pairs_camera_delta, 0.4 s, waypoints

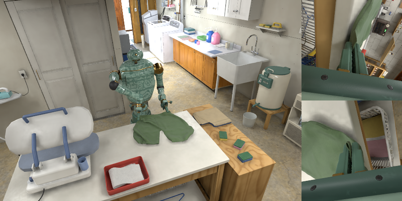R -124 186 1922, -4 100 -5, -16 4 99, 4. L 176 119 2007, 24 74 -63, 2 -65 -76, 3. Base. Camera 1162, -8 -86 -51

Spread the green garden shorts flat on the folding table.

R: position x=+0 y=+0 z=+0 rotation rx=+0.1 ry=+0.0 rz=+0.0 grip=+31 | L: position x=+0 y=+0 z=+0 rotation rx=-0.1 ry=+0.0 rz=+0.0 grip=-3 | base forward=+0 left=+0 turn_left=+0.0
